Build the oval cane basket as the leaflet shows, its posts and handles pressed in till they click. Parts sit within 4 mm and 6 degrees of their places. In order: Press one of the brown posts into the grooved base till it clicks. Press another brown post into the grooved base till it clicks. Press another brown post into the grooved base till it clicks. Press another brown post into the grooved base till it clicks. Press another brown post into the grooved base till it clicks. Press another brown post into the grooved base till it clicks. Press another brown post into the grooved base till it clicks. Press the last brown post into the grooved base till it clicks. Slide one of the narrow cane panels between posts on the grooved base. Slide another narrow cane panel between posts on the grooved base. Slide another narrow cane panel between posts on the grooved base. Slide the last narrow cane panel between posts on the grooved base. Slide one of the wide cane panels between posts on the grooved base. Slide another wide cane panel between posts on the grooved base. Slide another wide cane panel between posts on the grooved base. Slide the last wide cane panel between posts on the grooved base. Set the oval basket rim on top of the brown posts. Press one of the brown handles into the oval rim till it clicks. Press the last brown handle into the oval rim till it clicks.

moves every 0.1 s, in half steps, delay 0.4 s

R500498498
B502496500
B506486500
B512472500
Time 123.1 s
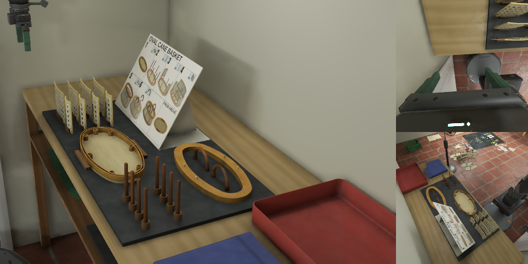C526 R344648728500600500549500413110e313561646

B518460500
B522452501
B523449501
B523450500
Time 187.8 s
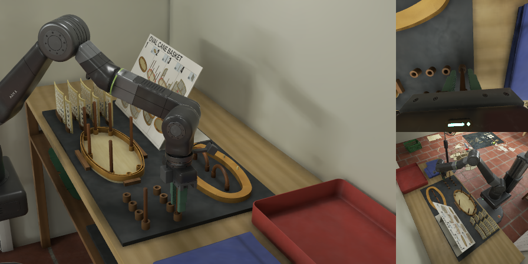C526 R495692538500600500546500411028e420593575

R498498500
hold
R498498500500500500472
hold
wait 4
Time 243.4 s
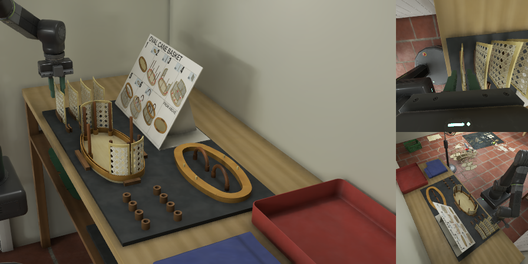C526 R383681688500600499589500546024e350562625

R500498498502500500476
hold
hold
hold
hold
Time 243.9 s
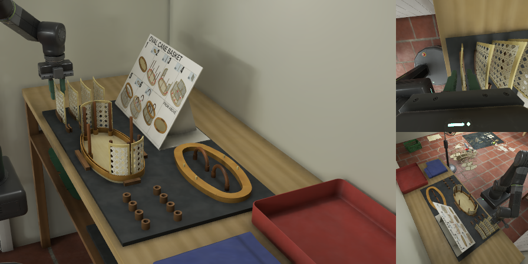C526 R383682688500600500589500546024e351563626

hold
hold
hold
hold
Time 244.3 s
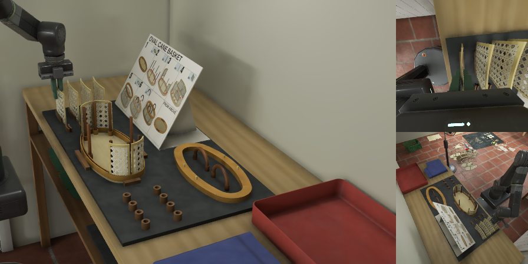C526 R383682688500600500589500546003e351562626

hold
R500472498
R499448490
R493450453500502500500
R488464413500504500500
R489478385500508500500
R493490375498510500500
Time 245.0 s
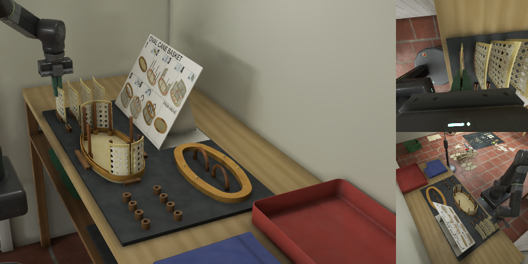C526 R383678688500600500589500546002e350562624

R507496376498510500500
R525496380498510500500
R552496390500510500500
R575496403500510500500
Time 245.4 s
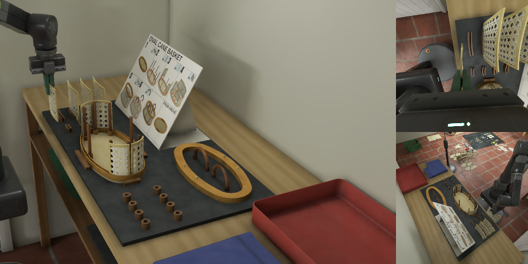C526 R381671668500600501591500542002e346558605

R596496421498510500500
R609496438496510498500
R606502450496508498500
R589508457498506498500
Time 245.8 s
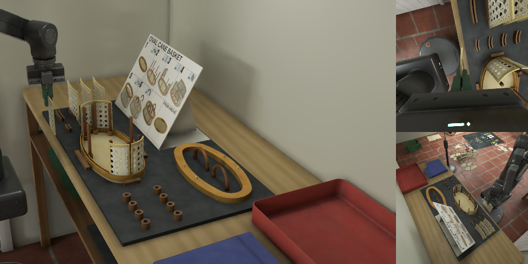C526 R389670642499600502594500535002e338559586

R558520472
R527526490
R508518499
R502506500500500500500
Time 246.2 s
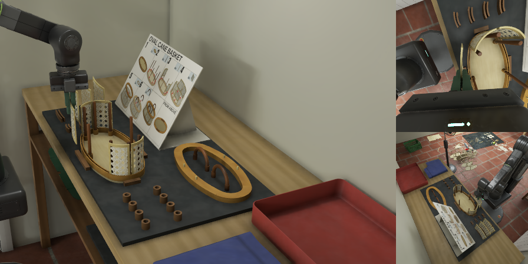C526 R410670629499600501596500529002e341558594

hold
hold
hold
hold
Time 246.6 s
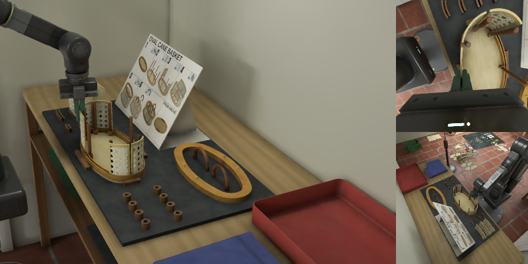C526 R415674627500600500596500528002e348558599

R500500502
hold
hold
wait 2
R500500500
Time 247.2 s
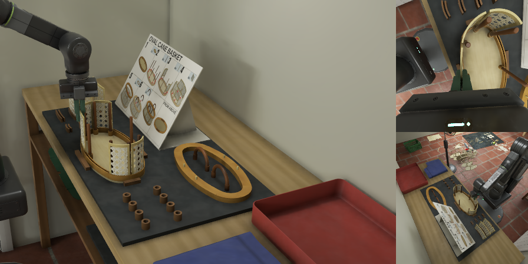C526 R415674627500600500596500528002e348558600

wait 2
R500502500
R500504500
R500508500
R500510500
R500510500
R498510500
R498512500
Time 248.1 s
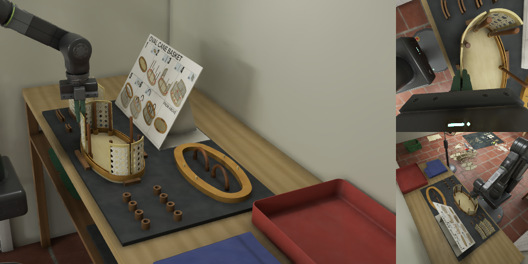C526 R416675627500600500596500528002e349558600

R500512500
R500510500
R500510498
R500510500
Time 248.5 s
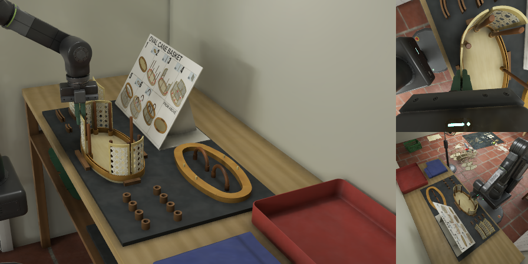C526 R415678627500600500596500528002e350558601

R500506500
hold
hold
R500500500500500500522
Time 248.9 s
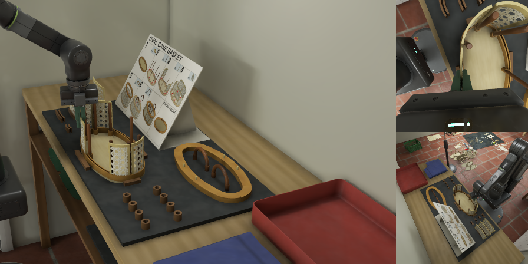C526 R416680627500600500596500528002e352559602

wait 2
R500498500
hold
R498494500
R498472500
R498448506
R490428527500498500500
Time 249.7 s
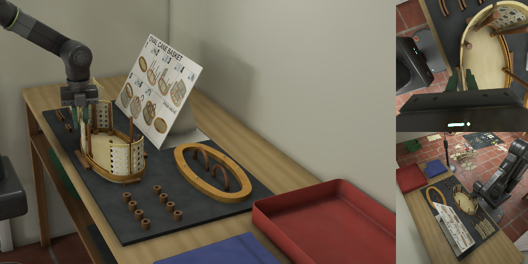C526 R416680627500600500596500528024e353559603

R482424555500496500500
R472448584500494500500
R466480604500492500500
R464498612500490502500
